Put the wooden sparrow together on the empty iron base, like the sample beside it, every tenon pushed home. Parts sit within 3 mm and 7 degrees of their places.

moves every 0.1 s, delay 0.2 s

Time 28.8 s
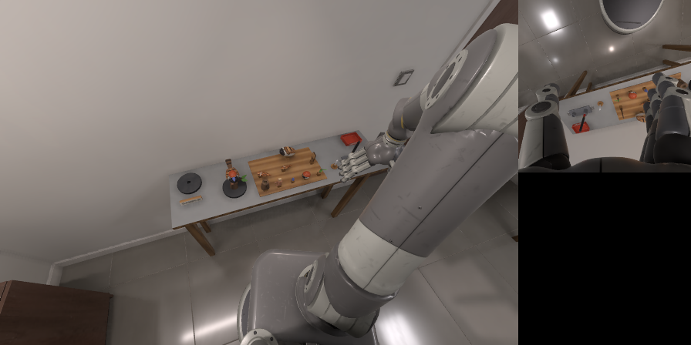C554 R605654361500600500400500507152t500408676i530590678m500590678r470590678e561526294

hold
B500500503
B500500509
B500500519
B500500529
B501500538
R499500500 B501500546
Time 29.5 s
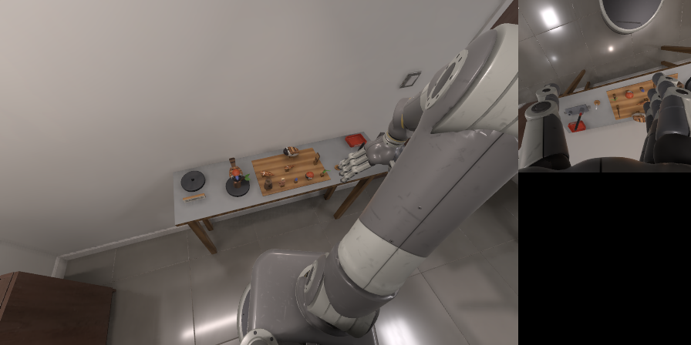C554 R605654361500600500400500507152t500408676i530590678m500590678r470590678e561526294

R499500501 B500500554
B500500560
B501500566
R499500500 B501500571
B501500575
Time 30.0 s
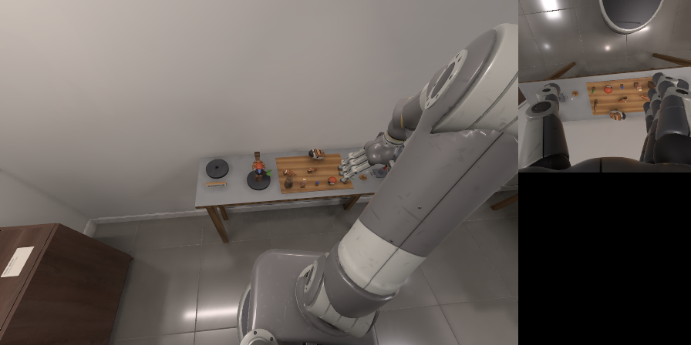C554 R605654361500600500400500507152t500408676i530590678m500590678r470590678e561526294

B501500578
B501500579
B501500580
B501500579
B500500577
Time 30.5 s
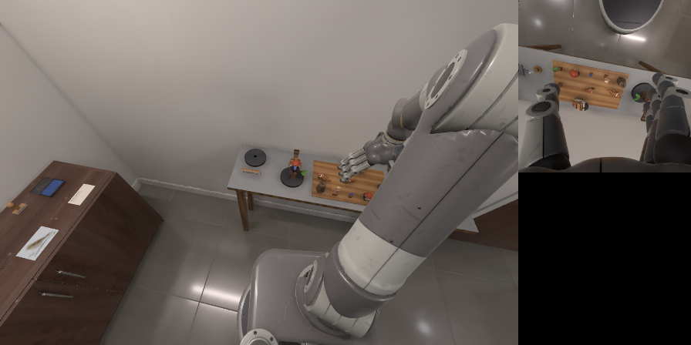C554 R605654361500600500400500507152t500408676i530590678m500590678r470590678e562526294

B500500574
B501500570
B501500565
B501500559
B501500552
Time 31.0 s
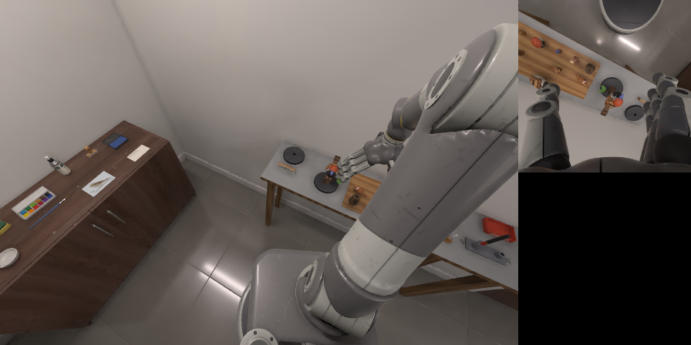C554 R605654361500600500400500507152t500408676i530590678m500590678r470590678e562526294

B500500544
R501500500 B500500535
B500500526
B500500517
R501500499 B500500508
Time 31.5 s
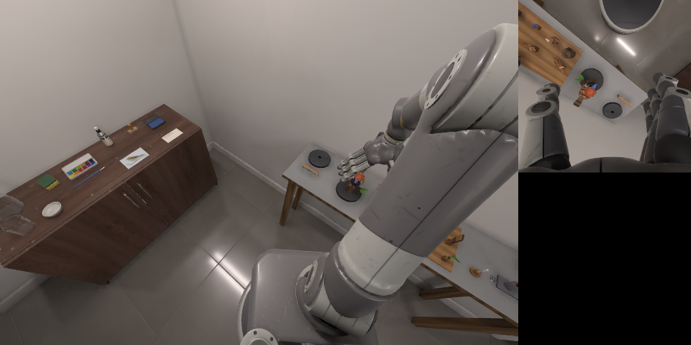C554 R605654361500600500400500507152t500408676i530590678m500590678r470590678e561526294

hold
R501500500
hold
hold
hold
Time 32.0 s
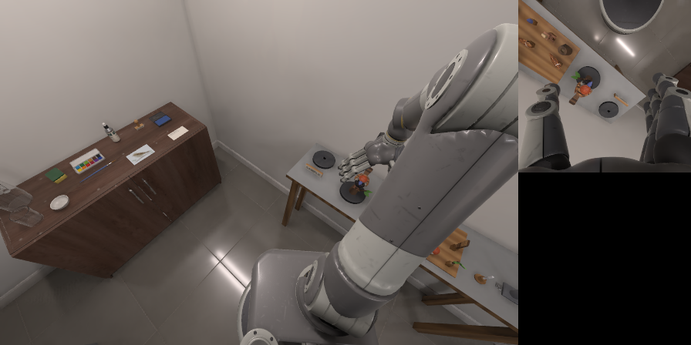C554 R605654361500600500400500507152t500408676i530590678m500590678r470590678e561526294

B505500497
B516500491
B530500484
B542499477
R501501502 B551499471
B557498468
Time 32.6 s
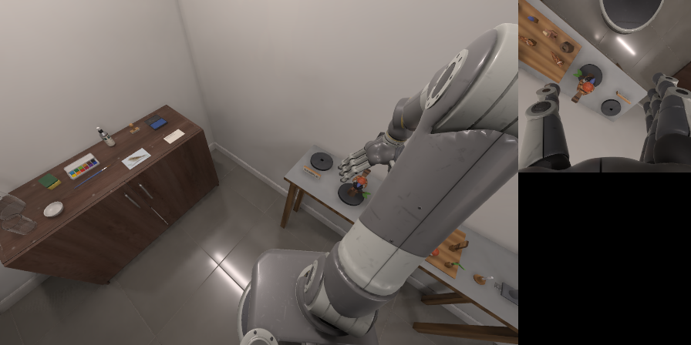C554 R605654361500600501400500507152t500408676i530590678m500590678r470590678e561526295

B560498466
B560498467
B557498469
B551499472
B542499478
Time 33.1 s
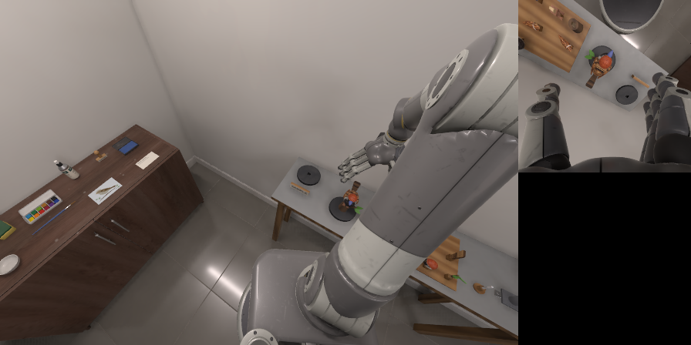C554 R605654360500600500400500507152t500408676i530590678m500590678r470590678e561526294

B530499483
R499499499 B517500491
R499499498
hold
hold
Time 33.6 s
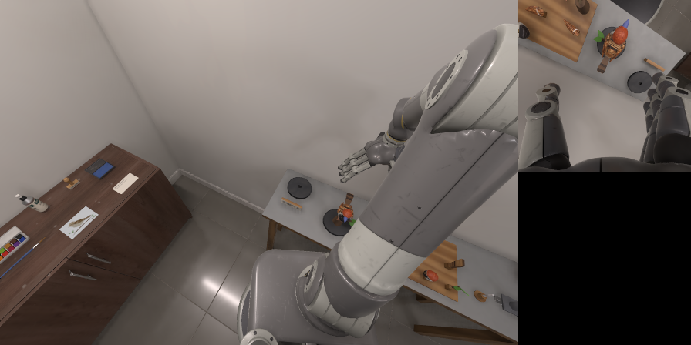C555 R605654360500600500400500507152t500408676i530590678m500590678r470590678e560526294

hold
hold
hold
hold
R500502500
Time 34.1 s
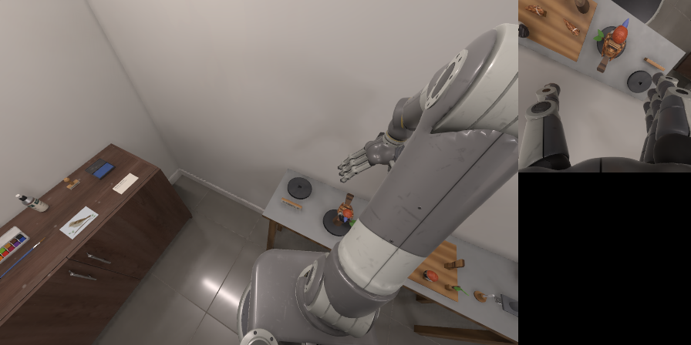C554 R605654361500600500400500507152t500408676i530590678m500590678r470590678e561526294

R500508500e500507500
R500515500e500516500
R500521500e500521500
R500526500e501522502
R500525500e501521502
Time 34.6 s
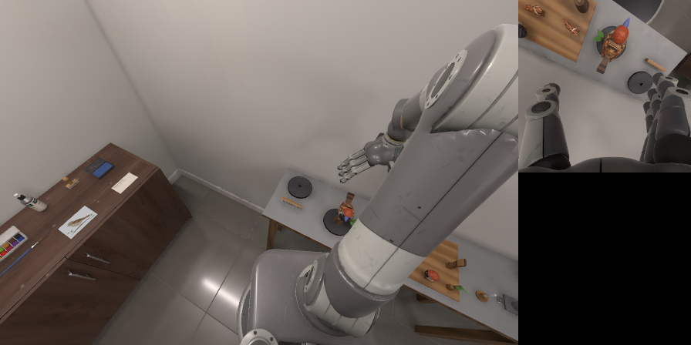C554 R605654361500600500400500507152t500408676i530590678m500590678r470590678e561526295

R500520500e500520500
R500518500e500520499
R500519500e500520499
R500515500e498519497
R500507500e498512497
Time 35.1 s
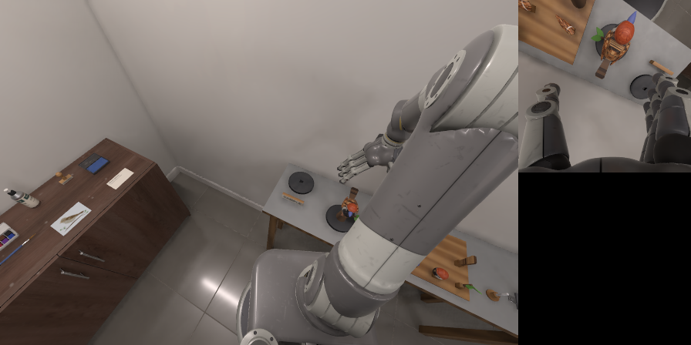C554 R605656361500600500400500507152t500408676i530590678m500590678r470590678e561527295

hold
hold
hold
hold
R499500500500502500500
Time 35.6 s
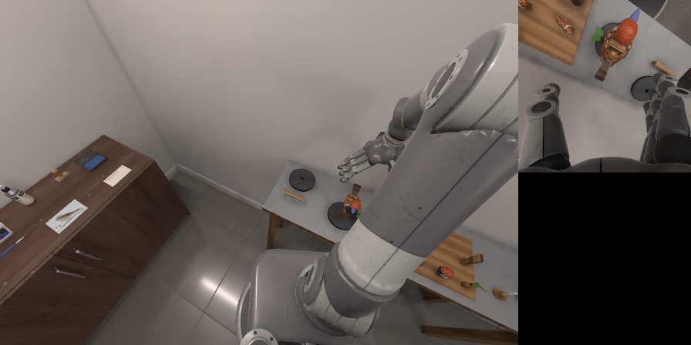C554 R605654361500600500400500507152t500408676i530590678m500590678r470590678e561526294

R497500501499506500500
R492504503498514499500
R486509506498521498500
R480515509497529498500
R475519511497535498500
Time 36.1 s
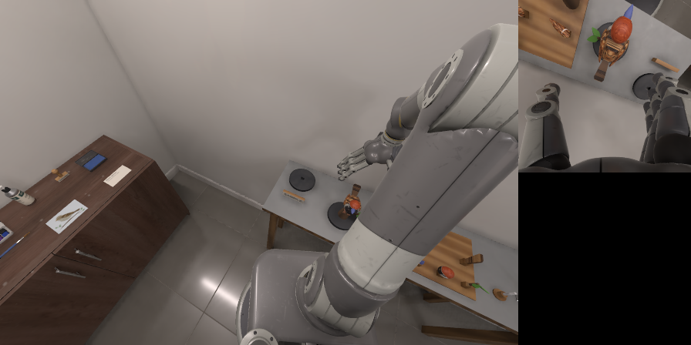C554 R604654361500600499401500515152t500408676i530590678m500590678r470590678e560527296

R471521513497537498500
R469522514498537498500
R468522517499537497500
R467523518500537497500
R466524520501536498500
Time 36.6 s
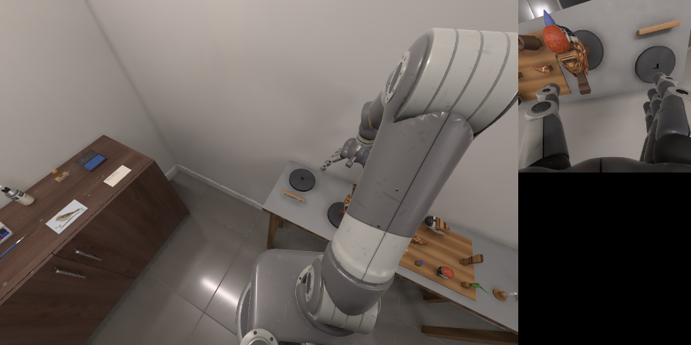C554 R591663367501600493428506569152t500408676i530590678m500590678r470590678e554531306

R466524522502535498500
R467525523503535498500
R467526524504535498500e474517522
R469525525505533499500e474518521
R472525525505530500500e478518518
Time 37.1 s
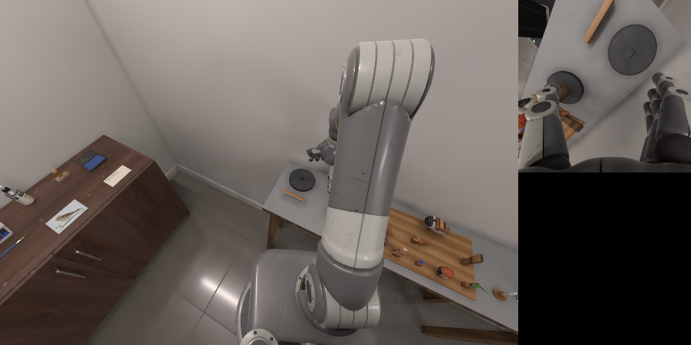C554 R571678379501600493497507600152t500408676i530590678m500590678r470590678e544539320

R479523521505524500500
R486520516505516499500
R493516509503508500500
R498514503
R501508501501500500500
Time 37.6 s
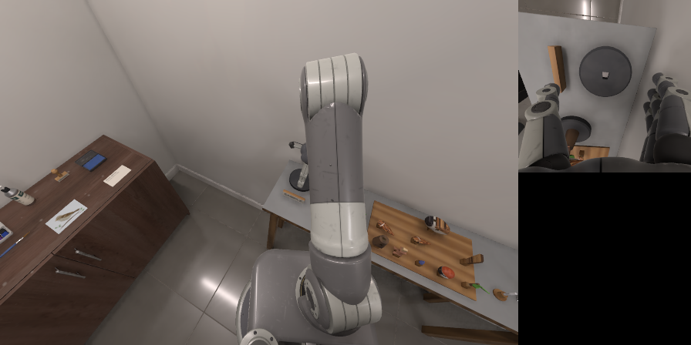C554 R558691391501600500546499589152t500408676i530590678m500590678r470590678e532548330

hold
hold
hold
hold
R500508500t500505500i500495500m500495500r500495500
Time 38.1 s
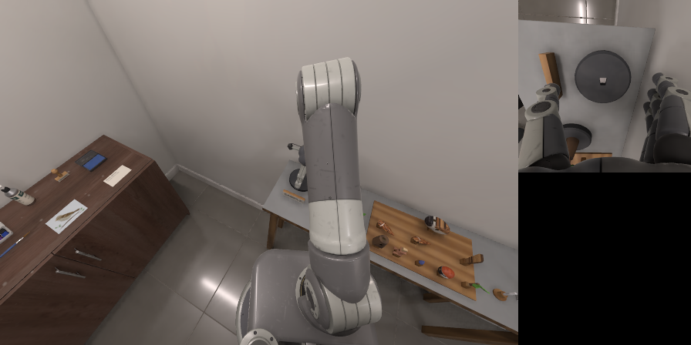C554 R557695393501600501548498588152t500408676i530590678m500590678r470590678e532551332

R500515499
R500520499t500504500i500496500m500496500r500496500
R500521500t500501500i500500499m500501500r500501500
R500520500t500507502i500496501m500496501r500496501
R500517500t500501500i500499500m500499500r500499500
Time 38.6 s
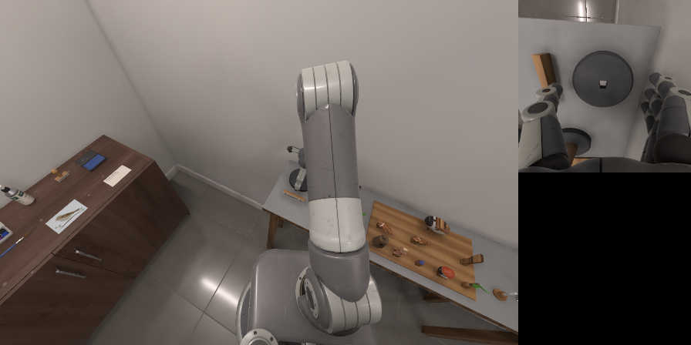C554 R557701392501600501548498588149t500413676i530585678m500585678r470585678e533554335

R499512500t500507502i500496501m500495501r500495501
R500507500t500500498i500498499m500499499r500499499
Rt500508498i500490499m500491499r500491499
Rt500508498i500490499m500491499r500491499
Rt500509500i500489500m500489500r500489500
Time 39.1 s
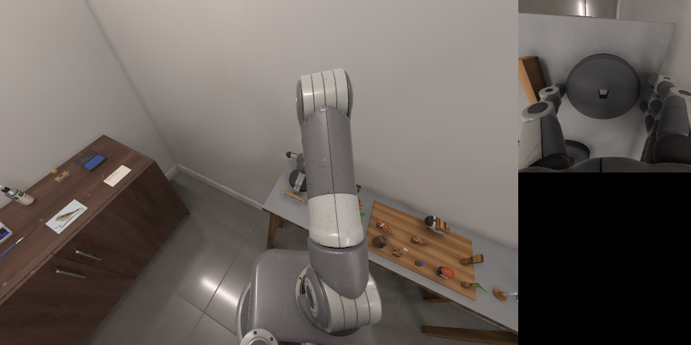C554 R557708392501600501548499588141t500417678i530582679m500582679r470582679e534559339

Rt500495500i500495500m500496500r500496500
Ri500496500m500501500r500495500
R500500500t500503501m500498500r500499500
Rt500516503i500493501m500492501r500494501
Rt500526503i500488501m500486501r500489501
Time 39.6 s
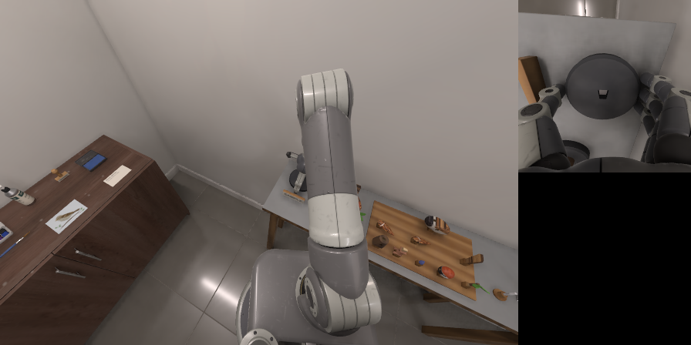C554 R557709392501600501548498588132t500418676i530569678m500573678r470570678e534559339

Rt500526502i500488501m500485502r500488501
R500500500500501500500t500526501i500487500m500483501r500488500
R498500500500507500500
R496500499500514500500t500525502
R492499498500523500500i500488501
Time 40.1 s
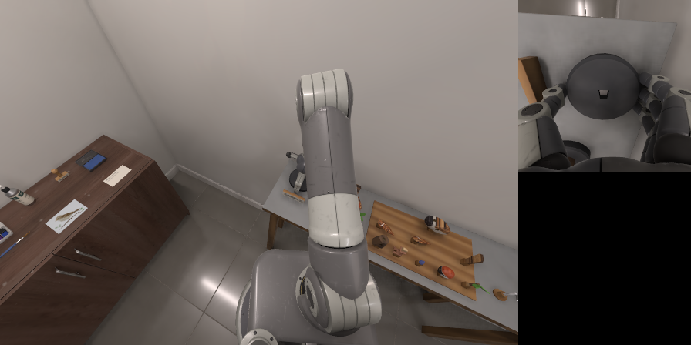C554 R557709392501600501548498588126t500423676i530565678m500572678r470567679e534559339

R489499497500530500500t500523503i500489501m500484502r500489501
R488500496500533500500t500521503i500490501m500485502r500490501
R488500496500534500500t500520503r500491501
R487499496500534500500t500519502
R487499496500534500500
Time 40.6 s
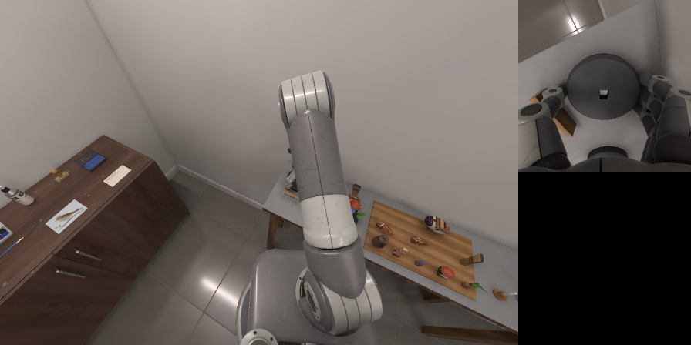C554 R554709391501600501581498559126t500423676i530565678m500572678r470567678e525560339

R487500496500535500500
R488500496500535500500
R492500497500534500500
R495500498500534500500
R498500499500534500500
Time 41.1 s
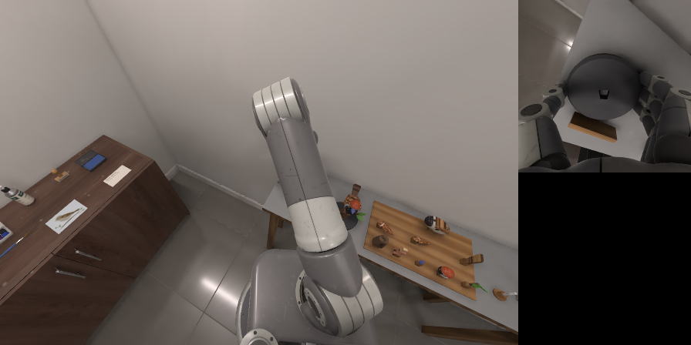C554 R547709389502600500600498493126t500423676i530566678m500573678r470567678e513563337

R500499500500532500500
R500500500500526500500
R500500500500518500500
R500499500500510500500
Rt500515502i500493500m500489501r500493500
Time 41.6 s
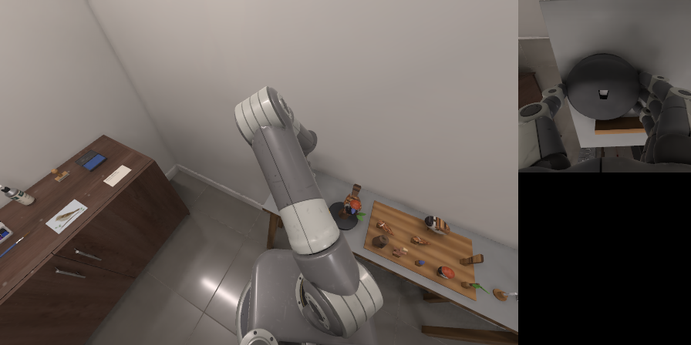C554 R547709389501600499582498442126t500423676i530565678m500572678r470567678e504568336

Rt500505501i500498500m500496500r500498500
Rt500499500i500501500m500501500r500501500
Rt500498500i500502500m500502500r500502500
R500499500500501500500t500497500i500503500m500503500r500503500
Rt500496500i500504500m500504500r500504500
Rt500495501i500512500m500511500r500514500
Rt500495500i500511500m500508500
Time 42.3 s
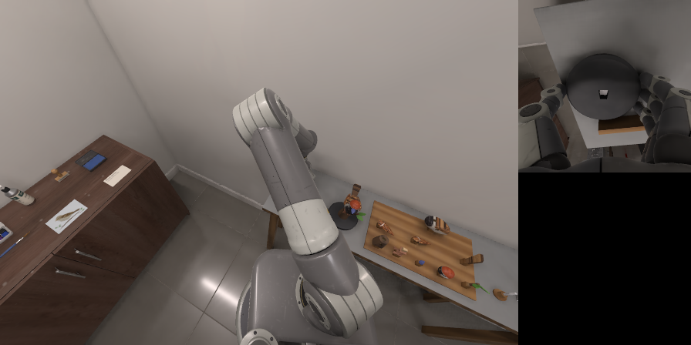C554 R546709389501600499578498438132t500420676i530568678m500575678r470569678e503568336

Rt500496500i500511500m500504500
Rt500498500
Rt500500501r500501500
Rt500501500
hold
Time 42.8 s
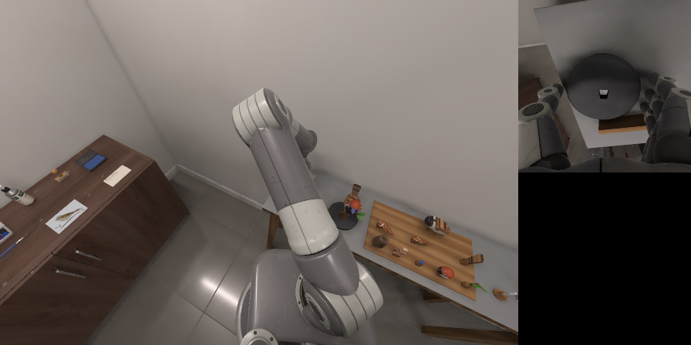C554 R546709389501600499578498437147t500414676i530582678m500584678r470583678e503568336

R501494500
R501486500e496493494
R500477499
R499473499
R500476500
R501483500
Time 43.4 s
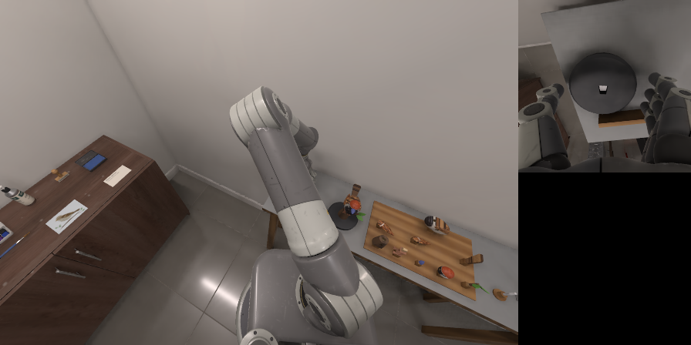C554 R547703389501600499578499438146t500415676i530583678m500584678r470584678e502565333

R500491500
hold
hold
hold
Rt500499500i500503499r500502499
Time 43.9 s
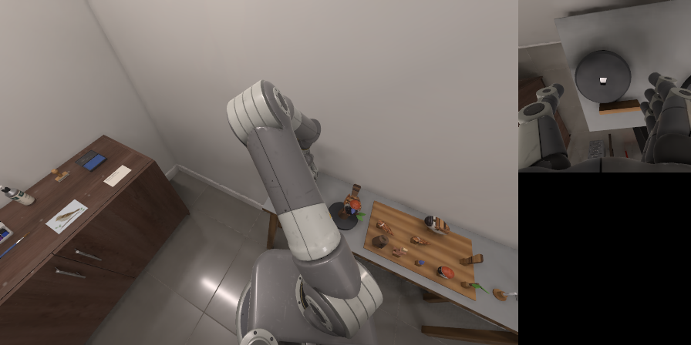C554 R546695389501600499578499438146t500415676i530583678m500584678r470584678e502560330

Rt500498500i500512496m500502500r500512496
Rt500495501i500523491m500504501r500523491
Rt500494500i500533483m500505500r500532485
Ri500524487m500504500r500524486
Ri500514491m500502500r500514490
Ri500508493r500506494
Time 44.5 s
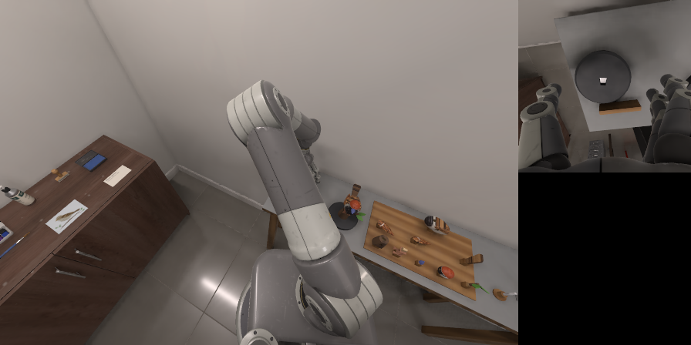C554 R547695389501600499578498438152t500409676i530607669m500589678r470607670e502561330

Rr500510492
hold
R501498499500499500500t500509500m500491500r500506495
R502494497500497501500t500512500m500487500
R506489493500493502500t500511500m500489500
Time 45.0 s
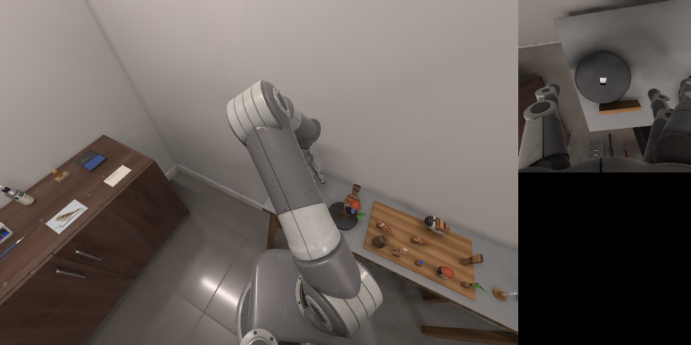C554 R547695389501600499578498438152t500408676i530624657m500591678r470622659e502561330

R511485488499489503500t500509500m500489500
R516480482499484505500t500508500m500489500
R521475477500479506500t500507500m500489500
R526473473500476506500t500506499m500489500
R528472471500476506500t500506499m500489500
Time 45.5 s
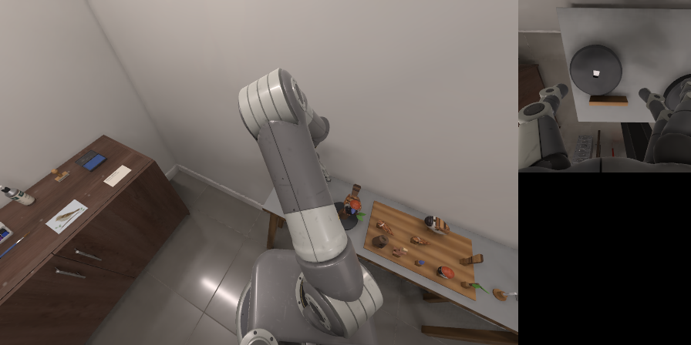C554 R551688384497600498588502452125t500423677i530624657m500572678r470624657e510552326

R528473471501477506500t500507500m500489500
R530474470502477506500t500508500m500488500
R532476469502477505500t500509500m500490500
R533478469503478504500t500509500m500495500
R533480468503479504500t500509500m500497500
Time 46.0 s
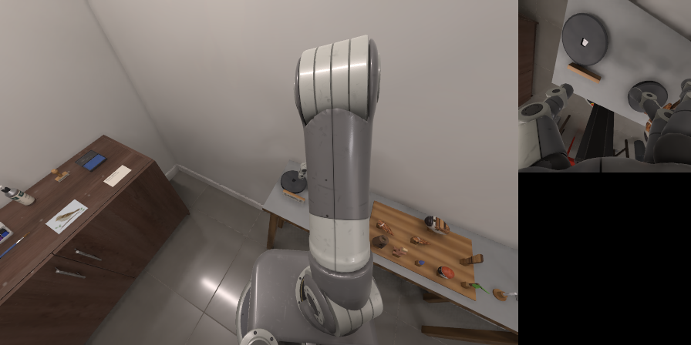C554 R564675370488599498599512492101t500432676i530624657m500556678r470624657e530536315

R533482467503479503500t500510500
R535485467504479502500t500510500
R535489465504480502500t500502500i500499501m500491499r500499500
R536494464504480501500t500501500i500501500m500499500r500500499
R536500463503480499500t500505499i500500501m500495499r500500499
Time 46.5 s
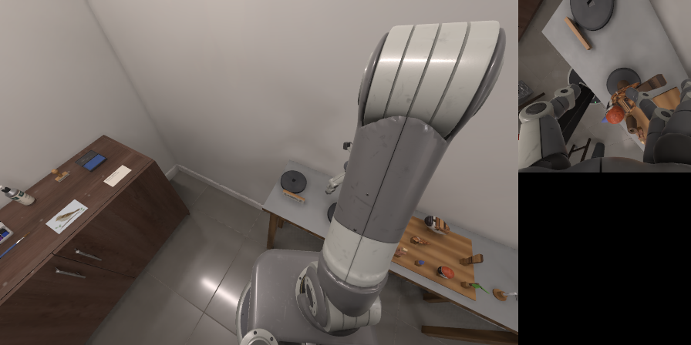C554 R584663350481598500591517538079t500446676i530624657m500549678r470624657e545527300

R535507463503481498500t500503499i500500501m500504500r500502499
R535515464504482496500t500502500r500501500
R534521465504484494500
R533524467503485492500i500501499r500499501
R531526470502486491500
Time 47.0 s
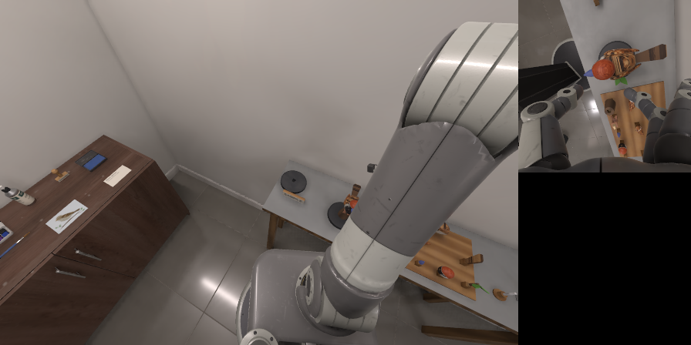C554 R604665329483599501571511570073t500450676i530624658m500546678r470626656e555525295

R528527473502488491500i500502498
R524525477501490492500
R518520483500493493500
R510516490500496495500e509507507
R504514496500498497500
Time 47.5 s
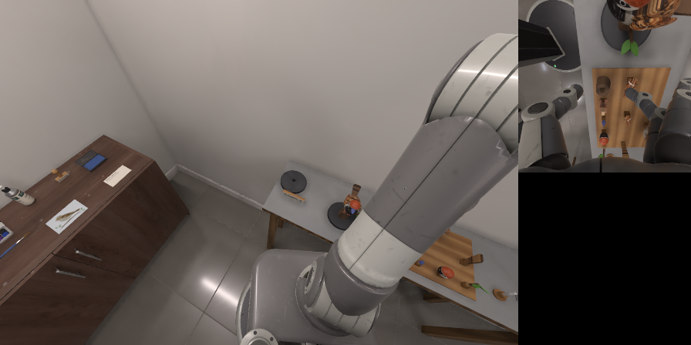C554 R620679313497600503552499586075t500449676i530623659m500548678r470625657e567529298

R501510500i500503497
hold
hold
hold
hold
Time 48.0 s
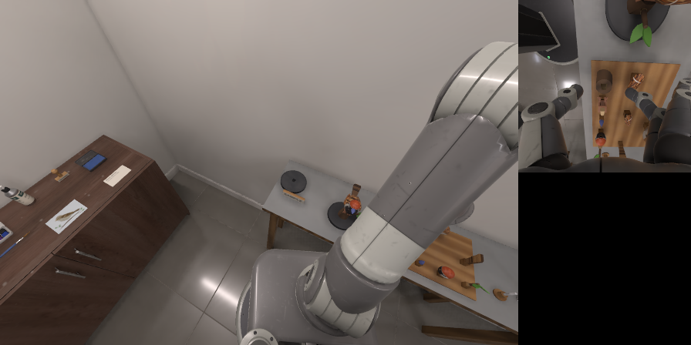C554 R623685311501600503548497588075t500449676i530623659m500548678r470625657e571532301

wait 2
R500499501
hold
R500500500
hold
R500501500t500504500i500502498m500496500
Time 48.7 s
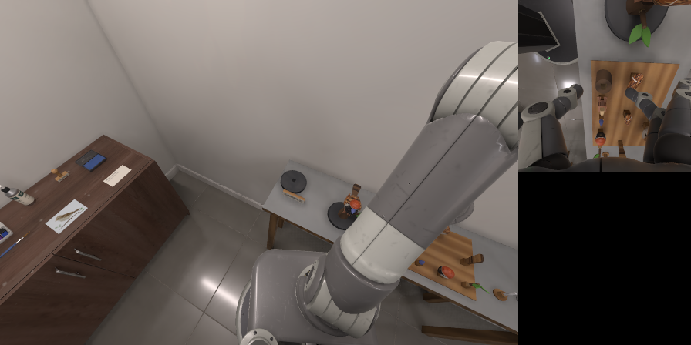C554 R623685311501600503548497588075t500449676i530622659m500548678r470625657e571532301

R502506499t500506500m500495500
R503511498t500504500i500502498m500494500r500499501
R502513498t500503500i500503497m500497500r500500499
R501512499t500505500m500495500
R500512501t500505500m500495500r500501499
R500512501t500505500
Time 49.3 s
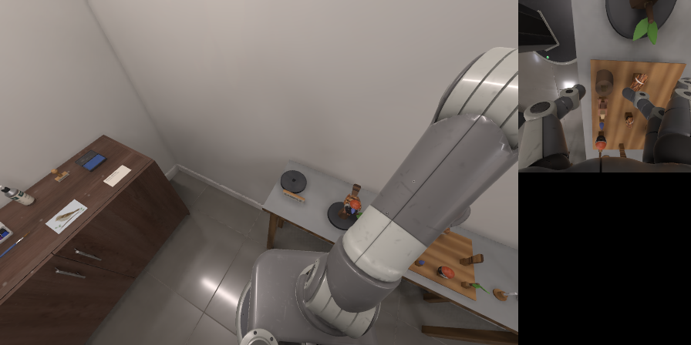C554 R624689310501600503548497588065t500454676i530621660m500542678r470623659e574534303

R500510501t500504499i500503497m500494499r500503497
R500507499t500510498i500499500m500486497r500499501
R500505500t500503500i500504497m500497500r500503498
R500504500t500499500m500505501r500505496
R500503500t500497501i500505496m500508502r500504496
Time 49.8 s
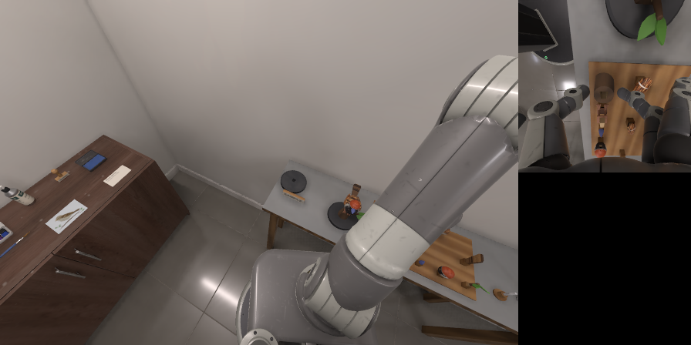C554 R624695310501600502548497588044t500463675i530618663m500530676r470620661e579537305

Ri500505496
hold
Rt500504500m500496500
Rt500505500m500495500
Rt500505500m500495500
Rt500505500m500495500
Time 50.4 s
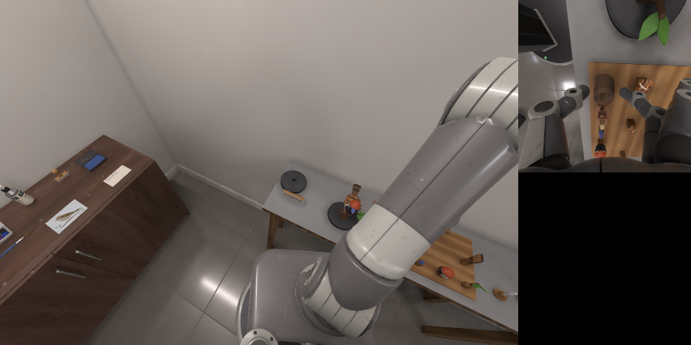C554 R624696310501600503548497588053t500461676i530623659m500537678r470625657e580538305

Rt500505500m500495500
Rt500505500m500495500
Rt500505500m500495500
Rt500505500m500495500
Rt500502499m500496499
